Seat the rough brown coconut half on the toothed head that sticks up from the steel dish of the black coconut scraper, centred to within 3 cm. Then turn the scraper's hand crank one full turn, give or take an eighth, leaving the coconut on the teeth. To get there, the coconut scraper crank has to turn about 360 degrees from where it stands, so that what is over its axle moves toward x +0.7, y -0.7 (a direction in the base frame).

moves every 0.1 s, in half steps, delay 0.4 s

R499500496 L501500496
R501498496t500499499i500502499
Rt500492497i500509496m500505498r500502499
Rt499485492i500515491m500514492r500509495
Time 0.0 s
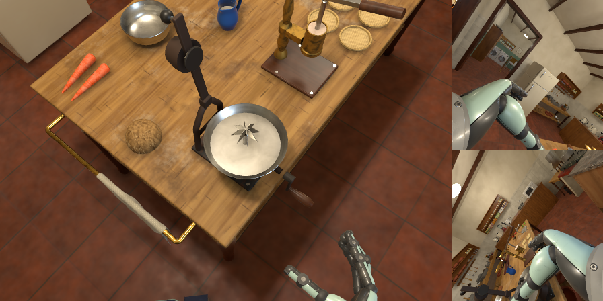C566 R534644272450510586585522547096t515488623i521606624m504606625r487607622e528715200 L295649276553523582582510444096t515512623i521394624m504394625r487393622e297717190

Rt500481488i500521485m500516489r500515490
Rt501484487i500515488m500515488r500517488
Rt499490491i500510491
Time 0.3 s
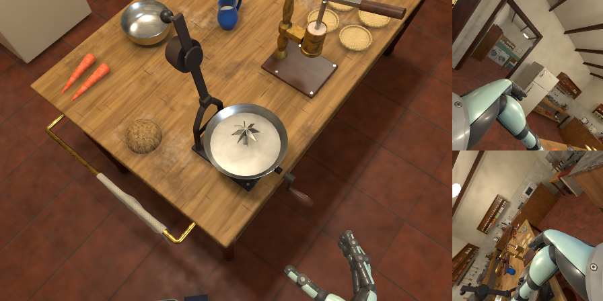C566 R534644272450510586585522547096t515486622i521607624m504608625r487607621e528715200 L295649276553523582582510444096t515512623i521394624m504394625r487393622e297717190

Rt500496495m500508494r500508494
Rt500499498r500506495
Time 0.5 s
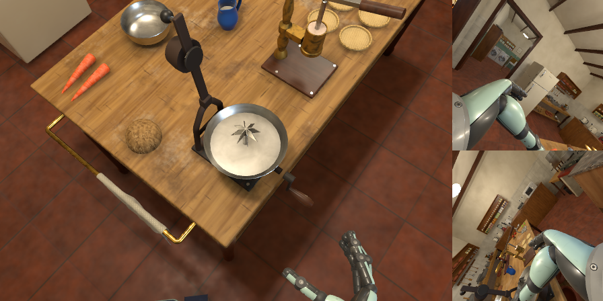C566 R534644272450510586585522547096t515477618i521616619m504616620r487612619e528715200 L295649276553523582582510444096t515512623i521394624m504394625r487393622e297717190

Ri500501499
R490504506499496498500r500502498
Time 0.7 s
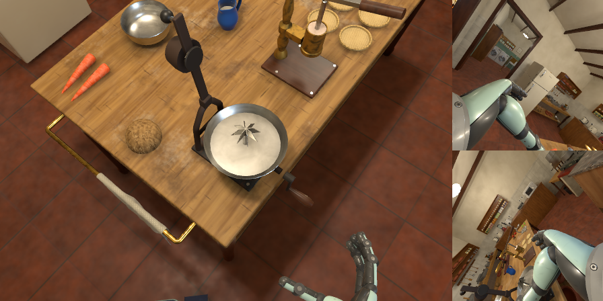C566 R534644272450510586585522547096t515466610i521627610m504625613r487624610e528715200 L295649276553523582582510444096t515512623i521394624m504394625r487393622e297717190

R476512520495490495500
R457520536492484492500
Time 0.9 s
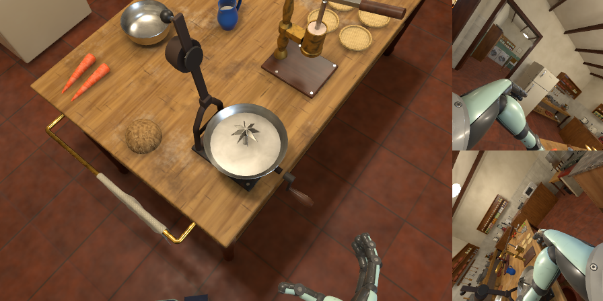C566 R534644272450510586585522547096t515464607i521629608m504629610r487628607e528715200 L295649276553523582582510444096t515512623i521394624m504394625r487393622e297717190

R443526546491480487500
R433532554492478485500
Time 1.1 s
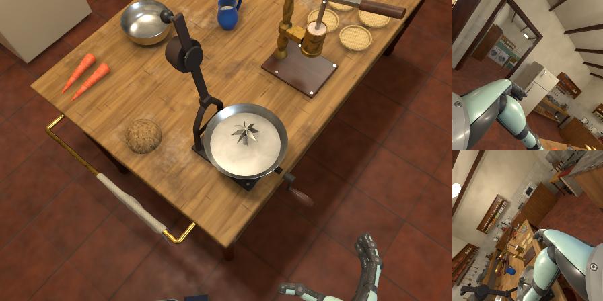C566 R534644272450511586585522547096t515464606i521630607m504631608r487631605e528715200 L295649276553523582582510444096t515512623i521394624m504394625r487393622e297717190

R430534557490476485500
R428534556490476485500
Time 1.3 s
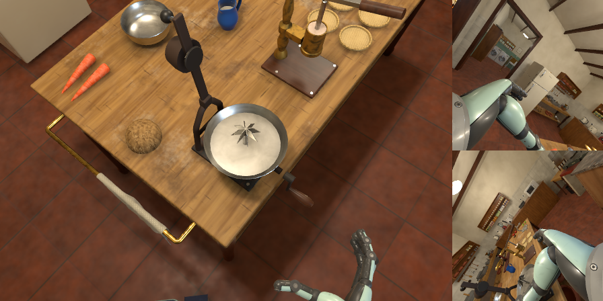C566 R530646275446514583584521551096t515464606i521630607m504631608r487631604e528715200 L295649276553523582582510444096t515512623i521394624m504394625r487393622e297717190

R427532558490476483500
R429532559492478483500
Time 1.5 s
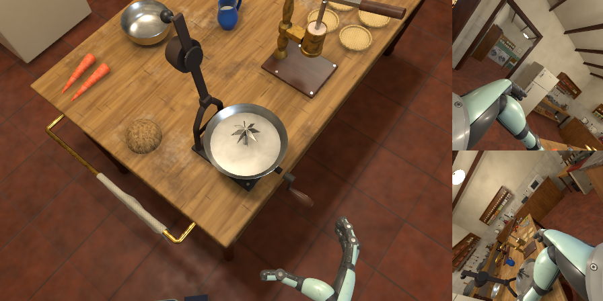C566 R523650281441520578580519556096t515464606i521630607m504631608r487631604e528714200 L295649276553523582582510444096t515512623i521394624m504394625r487393622e297717190

R427534558492478483500
R429534559492478483500
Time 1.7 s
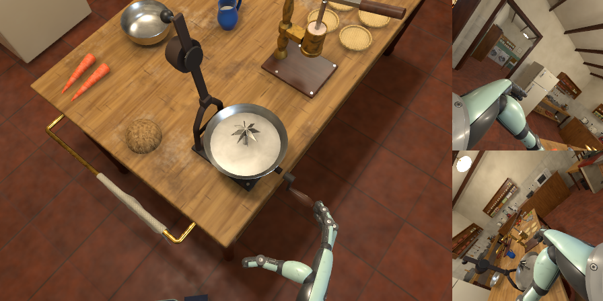C566 R513655289434528570575516564096t515464606i521630607m504631608r487631604e530713201 L295649276553523582582510444096t515512623i521394624m504394625r487393622e297717190

R429534559495478482500
R429534559495478482500
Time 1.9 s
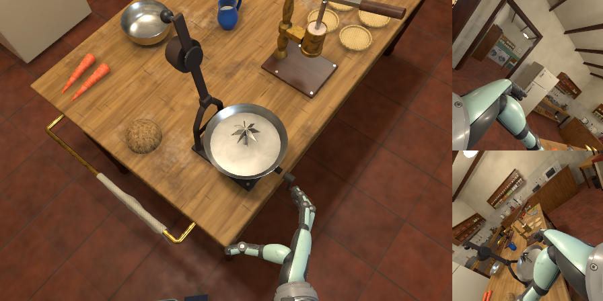C566 R507658294431533564571514569096t515464606i521630607m504631608r487631604e532710204 L295649276553523582582510444096t515512623i521394624m504394625r487393622e297717190

R431532560495478482500
R431532561497478482500
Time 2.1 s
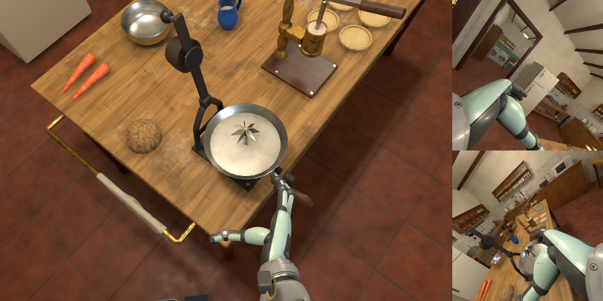C566 R497663303428541555565512575096t515464606i521630607m504631608r487631604e534707207 L295649276553523582582510444096t515512623i521394624m504394625r487393622e297717190

R431534561497480481500
R430534563499480481500
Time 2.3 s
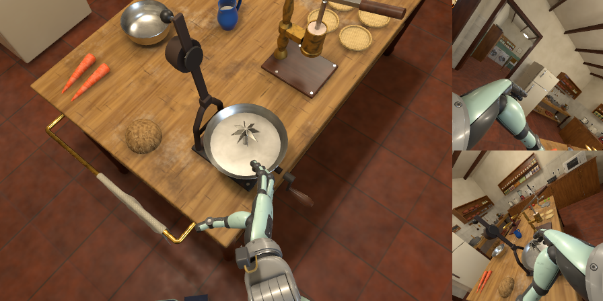C566 R491667308427546550560510579096t515464606i521630607m504631608r487631604e537703212 L295649276553523582582510444096t515512623i521394624m504394625r487393622e297717190

R432534564499480481500
R431534566499480481500
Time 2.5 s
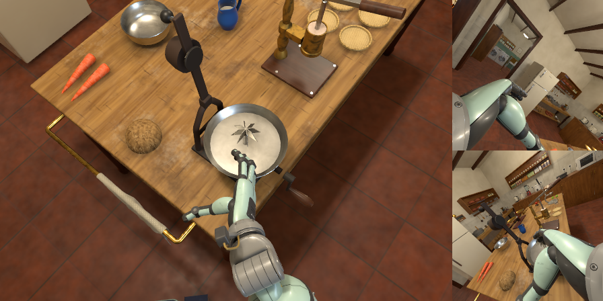C566 R483671314426552543554508584096t515464606i521630607m504631608r487631604e538698218 L295649276553523582582510444096t515512623i521394624m504394625r487393622e297717190

R431534566501480482500
R433534566501482482500
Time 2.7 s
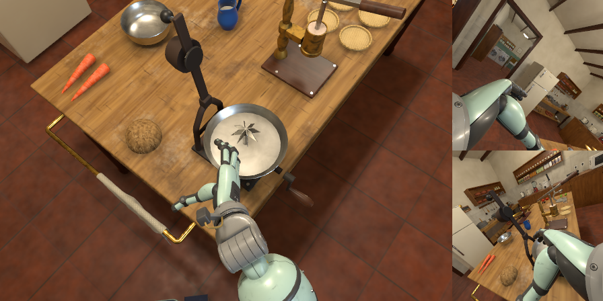C566 R474676323427559535546505589096t515464606i521630607m504631608r487631604e537695226 L295649276553523582582510444096t515512623i521394624m504394625r487393622e297717190

R435534569501482482500
R437536569503482482500
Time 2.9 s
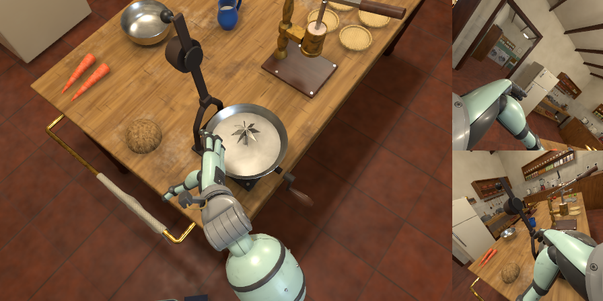C566 R468680328429563530541503591096t515464606i521630607m504631608r487631604e532695235 L295649276553523582582510444096t515512623i521394624m504394625r487393622e297717190

R438538572503482482500
R442538573503484482500
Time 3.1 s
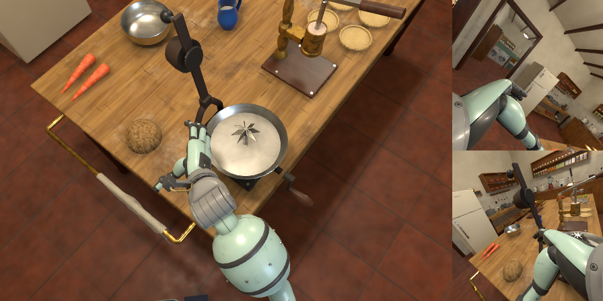C566 R461684336431568524534501594096t515464606i521630607m504631608r487631604e526696243 L295649277553523582582510444096t515512623i521394624m504394625r487393622e297717190

R442540573505484483500
R447544570505486483500
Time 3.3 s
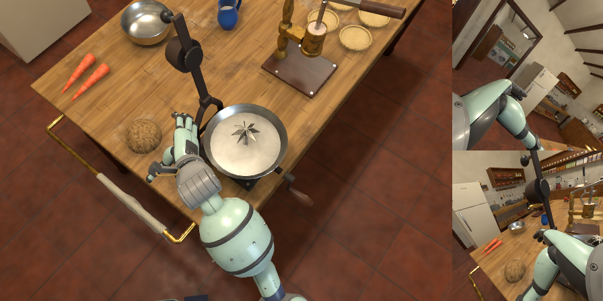C566 R454689343434573520527498596096t515464606i521630607m504631608r487631604e519696250 L295649276553523582582510444096t515512623i521394624m504394625r487393622e297717190

R448550566504486485500
R453558557504488487500
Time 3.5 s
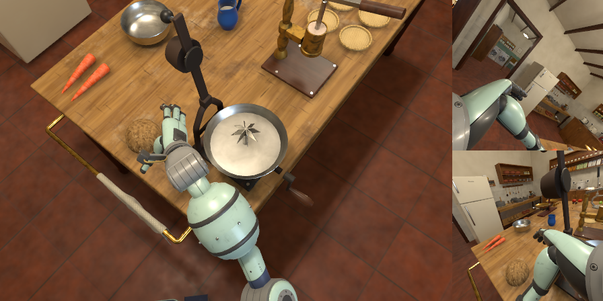C566 R448694351438577515520496598096t515464606i521630607m504631608r487631604e511695257 L295649276553523582582510444096t515512623i521394624m504394625r487393622e297717190

R459566549505490489500
R470564533504494493500
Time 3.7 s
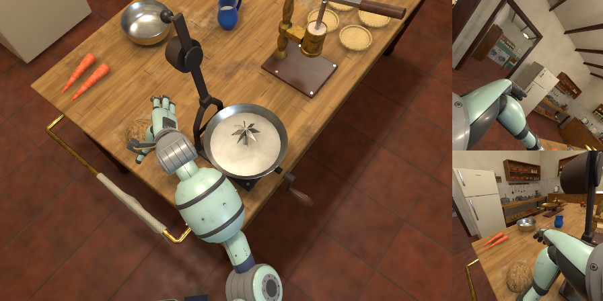C566 R440700361444582512512494599096t515464606i521630607m504631608r487631604e504694262 L295649276553523582582510444096t515512623i521394624m504394625r487393622e297717190

R482554518503498497500
R492536506
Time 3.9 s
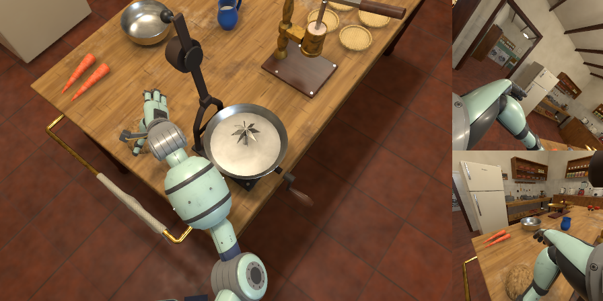C566 R437705366446584510508493599096t515464606i521630607m504631608r487631604e497693266 L295649276553523582582510444096t515512623i521394624m504394625r487393622e297717190

R497514497
hold
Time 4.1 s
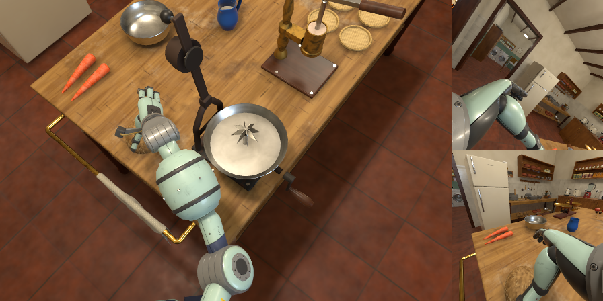C566 R433713371449586509504491600096t515464606i521630607m504631608r487631604e491693268 L295649277553523582582510444096t515512623i521394624m504394625r487393622e297717190

R501496496500500500500
hold
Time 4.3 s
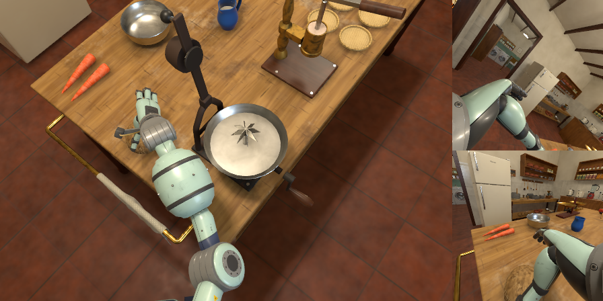C566 R431719373450586509503491600096t515464606i521630607m504631608r487631604e489694268 L295649277553523582582510444096t515512623i521394624m504394625r487393622e297717190

Rm500499500r500499500
R499512496t500503504i500496504m500495504r500496504
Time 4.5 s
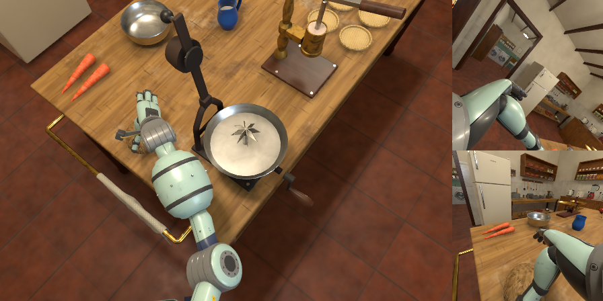C566 R431720373450586510503490599096t515464606i521630607m504631608r487631604e489695268 L295649276553523582582510444096t515512623i521394624m504394625r487393622e297717190

R497534495t500504505i500495505m500494505r500495504
R497556495t500504504i500494504r500495504 L499498496
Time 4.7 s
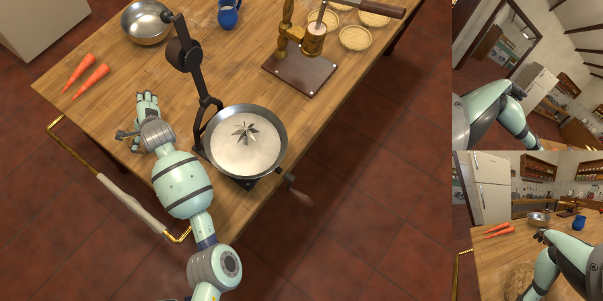C566 R431719373450586510503491599096t515464606i521630607m504631608r487631604e489694268 L295649276553523582582510444096t515512623i521394624m504394625r487393622e297717190

R497568495t500504503i500494505m500495504r500495504
R497564495m500496503r500496504
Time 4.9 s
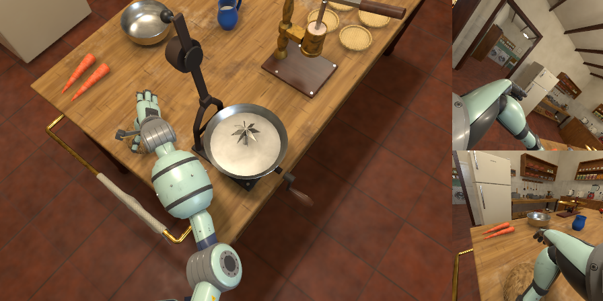C566 R431720374450586510503490599096t515464606i521630607m504630609r487630605e489695268 L295649277553523582582510444096t515512623i521394624m504394625r487393622e297717190

R498548493t500503502r500497503
R500528494t500503502
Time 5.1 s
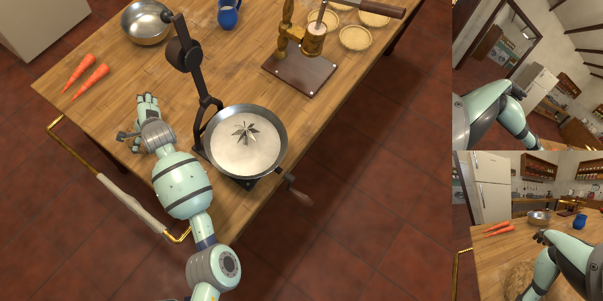C566 R431725374450586510503491600096t515467610i521626611m504626612r487627608e488697267 L295649276553523582582510444096t515512623i521394624m504394625r487393622e297717190

R500510494t499500500i500498500
Rt500502501i500496501m500498501
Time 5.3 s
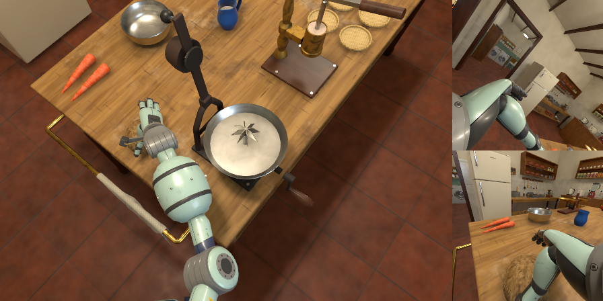C566 R430733374450586510503491600096t515469612i521622614m504623615r487624610e486699266 L295649276553523582582510444096t515512623i521394624m504394625r487393622e297717190

Rt500501500i500500499m500500501
Rt500502501i500500501m500499500
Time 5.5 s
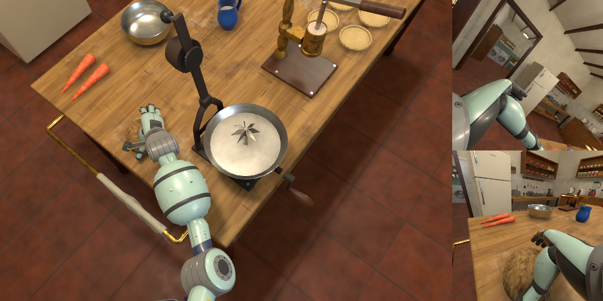C566 R430738373450586510503491600096t515471613i521621615m504621616r487622612e485700266 L295649276553523582582510444096t515512623i521394624m504394625r487393622e297717190

Rt500499500i500502500m500501500
Rt500499500i500501500
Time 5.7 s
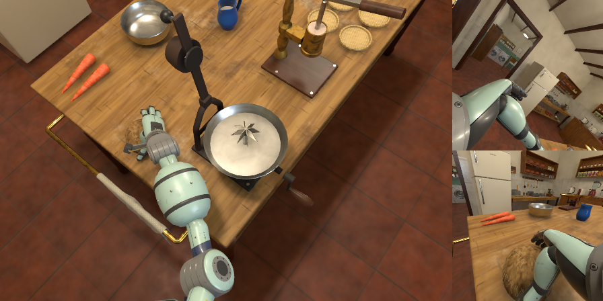C566 R430738374450586510503490599096t515472614i521619615m504621616r487622612e485700266 L295649276553523582582510444096t515512623i521394624m504394625r487393622e297717190

R500494492
hold
hold
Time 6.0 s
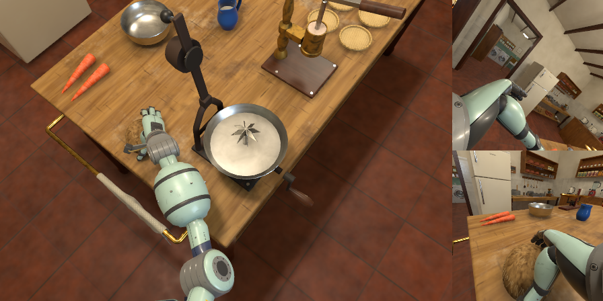C566 R430738374450586510503491599096t515473615i521619616m504620616r487622612e485700266 L295649276553523582582510444096t515512623i521394624m504394625r487393622e297717190

hold
Rt500502501i500497502m500497502r500497502
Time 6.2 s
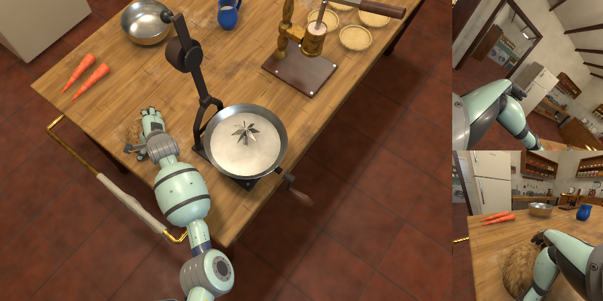C566 R430738373450586510503490599096t515473615i521620615m504621617r487622612e485700265 L295649276553523582582510444096t515512623i521394624m504394625r487393622e297717190

Rt500505503i500494504m500494504r500494504
Rt500505503m500494504
Ri500495503m500494503r500495503
Rt500502501i500495503m500494503r500495503
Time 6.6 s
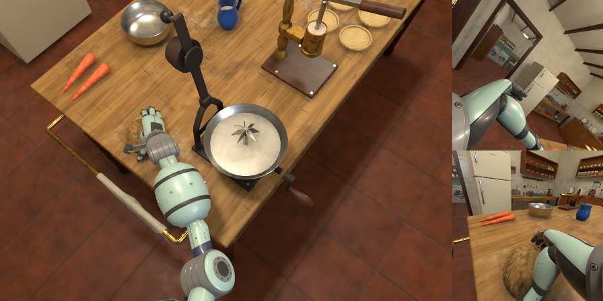C566 R430738373450586510503491599096t515473615i521620616m504621617r487621613e485700265 L295649276553523582582510444096t515512623i521394624m504394625r487393622e297717190

Rt500502501i500495503m500495503r500495503
Rt500503502i500495503m500495503r500496503
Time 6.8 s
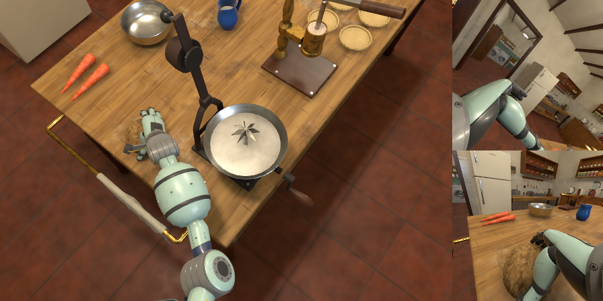C566 R430738373450586510503491599096t515477617i521615619m504616620r487617616e485700265 L295649276553523582582510444096t515512623i521394624m504394625r487393622e297717190

Rt500503502i500495503m500495503r500495503
Rt500503502i500495503m500495502r500495502
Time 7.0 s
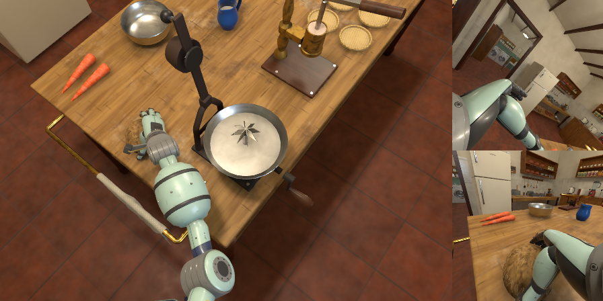C566 R430738373450586510503491599096t515479618i521613620m504613622r488614618e485700265 L295649276553523582582510444096t515512623i521394624m504394625r487393622e297717190

Rt500505503i500499501m500499500r500494501
Rt500506503m500501499r500495500
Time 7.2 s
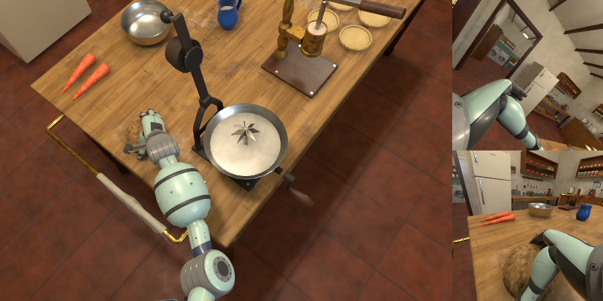C566 R430738373450586510503491599096t515480619i521610622m504610624r488611619e485700265 L295649276553523582582510444096t515512623i521394624m504394625r487393622e297717190

Rt500506503r500495500
Rt500504501i500497501m500499500
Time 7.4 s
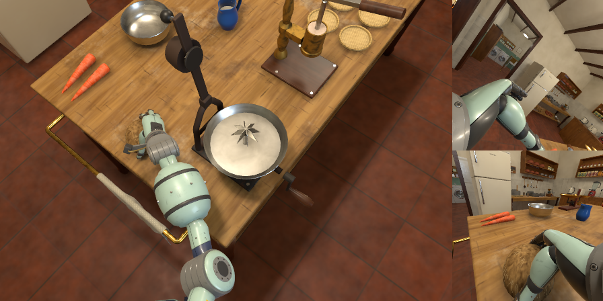C566 R430738373450586510503490599096t515482620i521607624m504607625r488608621e485700265 L295649276553523582582510444096t515512623i521394624m504394625r487393622e297717190

Rt500515504i500490503m500495501r500499500
Rt501526505i499484505m500491502r500496501
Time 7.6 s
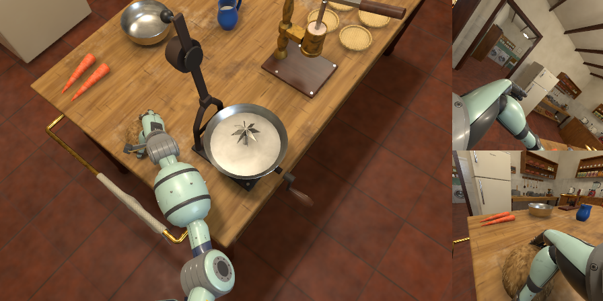C566 R430738373450586510503490599096t515484622i521608623m504608625r488604621e485700265 L295649276553523582582510444096t515512623i521394624m504394625r487393622e297717190

Rt501534505i499481505m500490502
hold
Rt501534505m500490501r500496501
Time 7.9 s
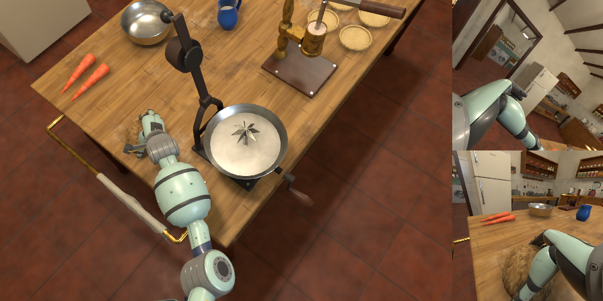C566 R430738373450586510503490599096t515486622i522606624m504606625r488601621e485700265 L295649276553523582582510444096t515512623i521394624m504394625r487393622e297717190

Ri498483504
Rm501490501
hold
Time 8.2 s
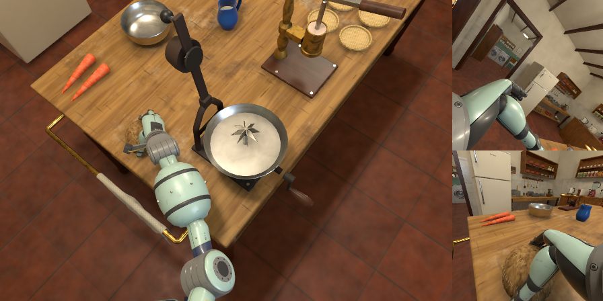C566 R430738373450586510503490599096t515488623i522604625m504605625r487601622e485700265 L295649276553523582582510444096t515512623i521394624m504394625r487393622e297717190

R499500496t500524505i499488503m501493501r500497500
R501496496500500500500t500507502i500497501m500498500r500499500
